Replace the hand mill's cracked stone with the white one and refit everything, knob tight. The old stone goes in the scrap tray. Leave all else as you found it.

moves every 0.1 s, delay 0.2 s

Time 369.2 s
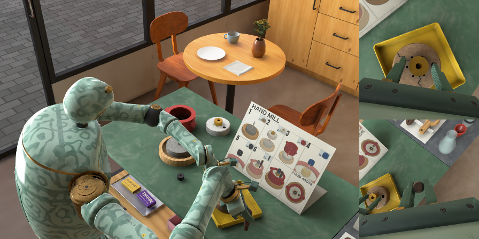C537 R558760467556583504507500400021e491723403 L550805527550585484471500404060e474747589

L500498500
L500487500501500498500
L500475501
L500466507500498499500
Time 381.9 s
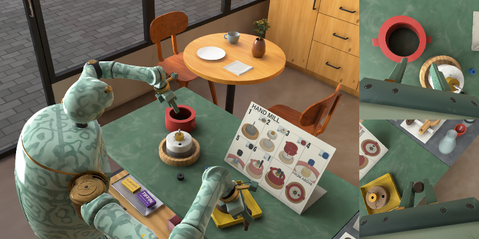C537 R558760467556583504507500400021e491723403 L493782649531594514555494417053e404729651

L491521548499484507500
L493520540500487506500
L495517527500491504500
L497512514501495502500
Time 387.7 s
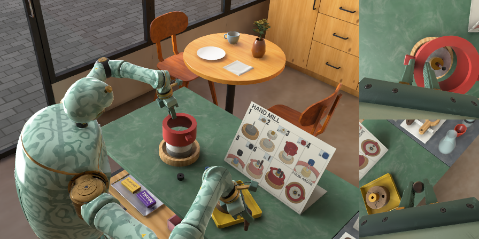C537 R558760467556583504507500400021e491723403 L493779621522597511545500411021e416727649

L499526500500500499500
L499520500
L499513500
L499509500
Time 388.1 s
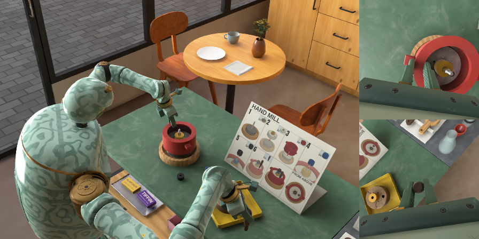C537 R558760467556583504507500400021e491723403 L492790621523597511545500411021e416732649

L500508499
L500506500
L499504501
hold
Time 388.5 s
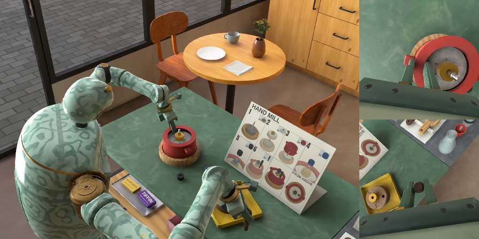C537 R558760467556583504507500400021e491723403 L492794620524597511544499410021e416733649

L499500500
hold
L499499500
hold
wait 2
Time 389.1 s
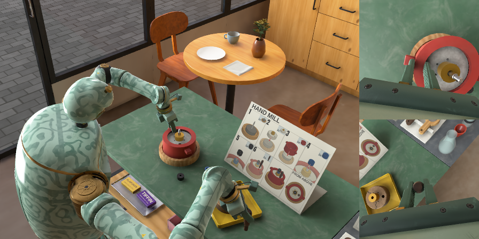C537 R558760467556583504507500400021e491723403 L492795621523597511545499411021e416733649

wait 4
L499499500500500500529
hold
hold
hold
L500497500
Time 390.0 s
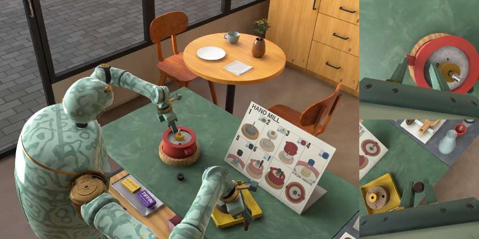C537 R558760467556583504507500400021e491723403 L492795621523597511545499411050e416733649

L500486500
L500473499
L502461496500501500500
L507455491500503499500
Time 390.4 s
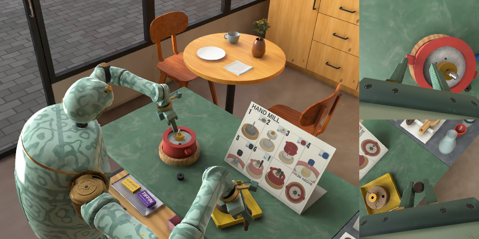C537 R558760467556583504507500400021e491723403 L493786621523597511544499410050e415731649

L516461480500505498500
L524472470500508498500
L531487463501511497500
L535501459501512496500
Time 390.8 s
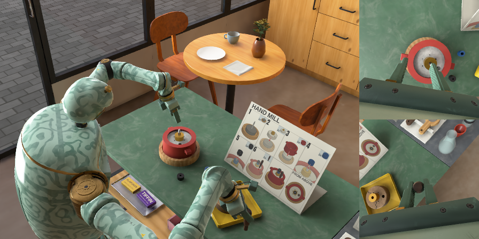C537 R558760467556583504507500400021e491723403 L501772611527596509535499406050e424726647

L536512459501511496500
L534519461501511495500e535511481
L532526462501511495500
L530530465501510495500
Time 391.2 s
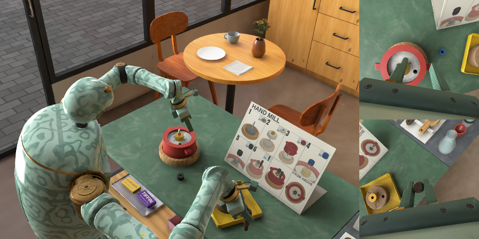C537 R558760467556583504507500400021e491723403 L514777595533594505521498402050e441729639

L528535468501509495500
L525540471501509496500
L521544476501507496500
L516544482501505496500
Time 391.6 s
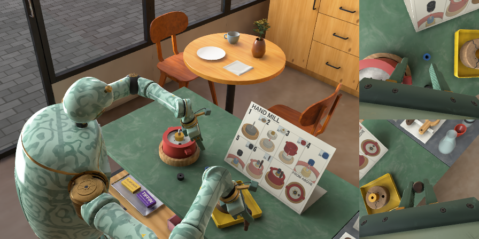C537 R558760467556583504507500400021e491723403 L528794579539592501505499400050e452739629

L509537489501503497500
L503526496
L500514499500501499500
hold
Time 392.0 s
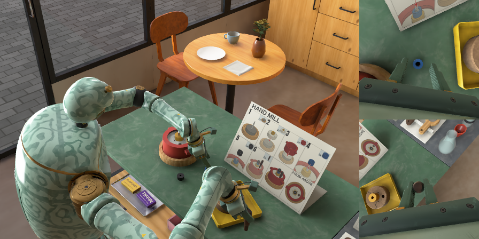C537 R558760467556583504507500400021e491723403 L531807575542591501501500400050e455748623

hold
L500501501
L500508501
L499515501
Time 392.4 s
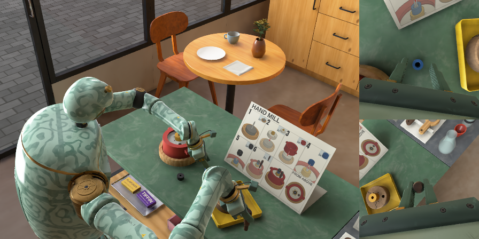C537 R558760467556583504507500400021e491723403 L532809575542591500501500400050e455749623

L499517500
L500514500
L500507500
hold
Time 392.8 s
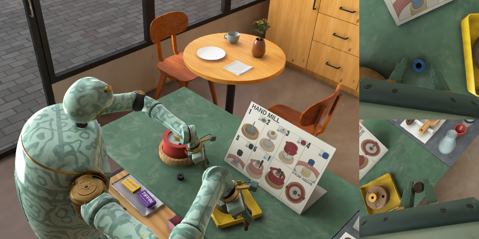C537 R558760467556583504507500400021e491723403 L531815575542591500501500400050e455753622

L499499500
hold
L499500500500500500460
L500499500500500500460
L500499500500500500460
hold
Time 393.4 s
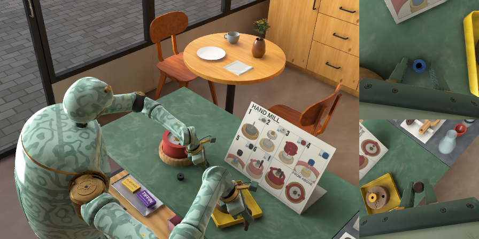C537 R558760467556583504507500400021e491723403 L531816575542591500501500400050e454753622

L499499500500500500468
hold
L500498500
L500490500
L499478500
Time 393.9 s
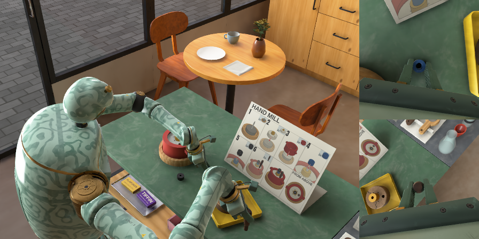C537 R558760467556583504507500400021e491723403 L531816575542591500501500400026e455753622

L496465503
L492456506500499500500
L487453511
L482453516500498501500
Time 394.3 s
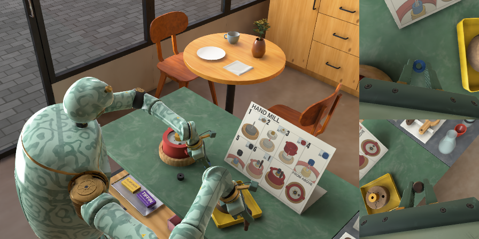C537 R558760467556583504507500400021e491723403 L530804576542591500501500400026e454746626

L476458522500497501500
L471463527500497500500
L467470531500497500500
L464477534500496501500
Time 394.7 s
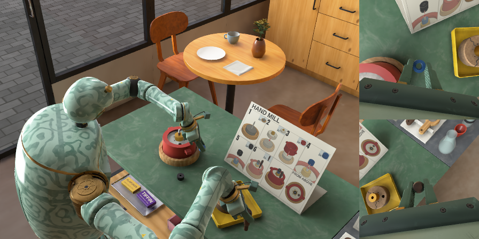C537 R558760467556583504507500400021e491723403 L520783586543590502505500400026e445735636

L463485535500496501500
L465492534500496501500
L472500527500497501500
L481506518500498501500
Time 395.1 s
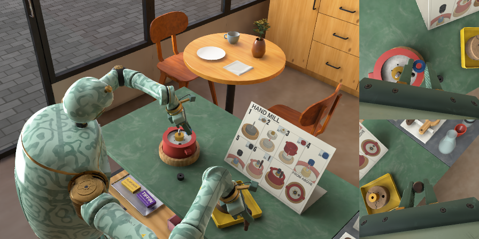C537 R558760467556583504507500400021e491723403 L507776599543590504510500400026e427731646

L491505509
hold
hold
L499500500
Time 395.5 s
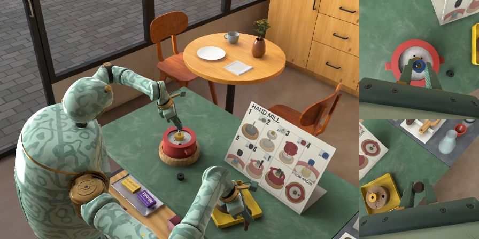C537 R558760467556583504507500400021e491723403 L500778606542591505512500401026e420731648

L499502500
L499504500
L499505500
L499505500
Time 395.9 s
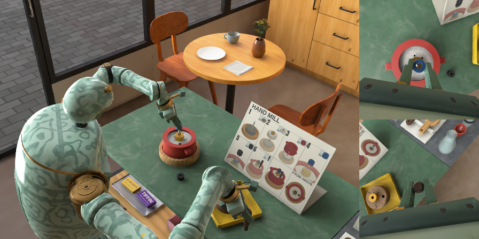C537 R558760467556583504507500400021e491723403 L500779606542591505512500401026e420732648

L500505500
L500505500
L500505500
L499504500
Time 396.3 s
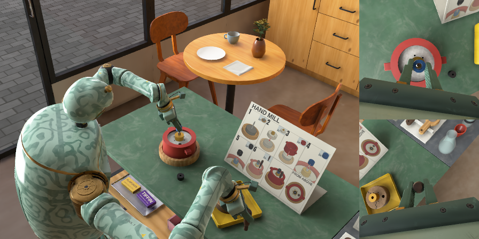C537 R558760467556583504507500400021e491723403 L500782606542591505512500401026e420733648

L499504500
L499505500
L500505500
L500505500
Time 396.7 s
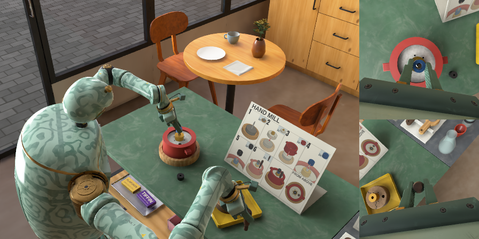C537 R558760467556583504507500400021e491723403 L500784606542591505512500401026e420734648

L500505500
L499505500
L499504499
L499504500
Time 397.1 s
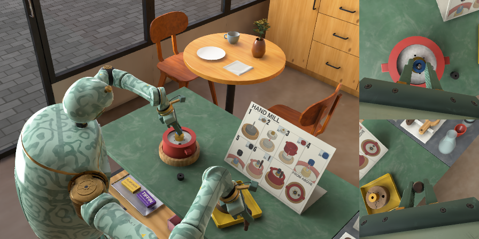C537 R558760467556583504507500400021e491723403 L500786606542591505512500401026e420735648

L500505500
L500504500
L499502500
hold
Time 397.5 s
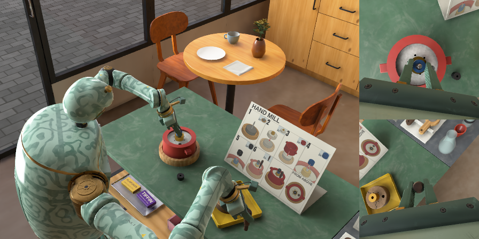C537 R558760467556583504507500400021e491723403 L500788606542591505512500401026e420736647

hold
L500500499500500500524
hold
hold
L499499500
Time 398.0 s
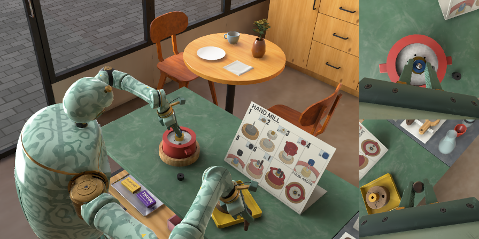C537 R558760467556583504507500400021e491723403 L500788605542591505512500401050e420736647

L499497500
L499486500e500492501
L499475499500499500500e500486502
L499471498499497500500
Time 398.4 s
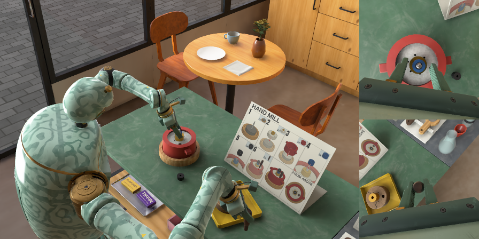C537 R558760467556583504507500400021e491723403 L500784606542591505512500401050e420735648

L500472496496493501500
L500479489491483502500
L500487482487471503500
L500493477485464505500
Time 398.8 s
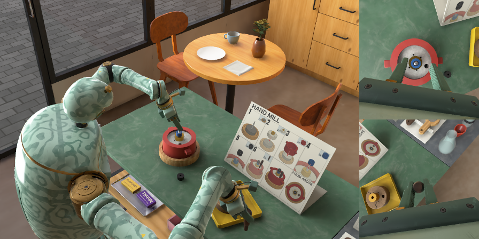C537 R558760467556583504507500400021e491723403 L500775603540592505526494404050e423729647

L500497475483460505500
L500501474484457505500
L500504474485457505500
L500506474487457505500e524487487
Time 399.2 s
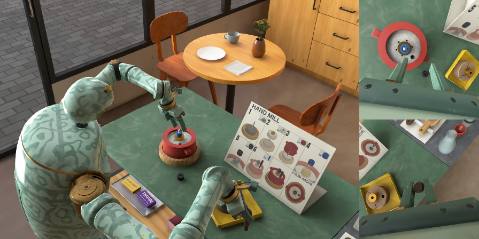C537 R558760467556583504507500400021e491723403 L500773593529596504576479439050e434725643

L500508475487456506500e524487485
L500510475489456506500
L500513474490456506500
L500518474491456506500
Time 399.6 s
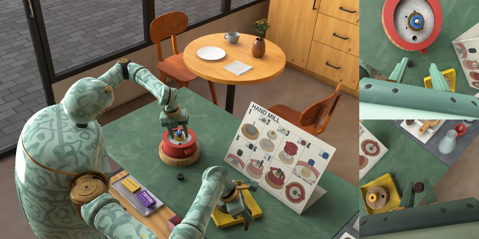C537 R558760467556583504507500400021e491723403 L500777582518598503598482504050e444720636

L500522475493455506500
L500529475494456506500
L500537476495458505500
L500543481497465505500
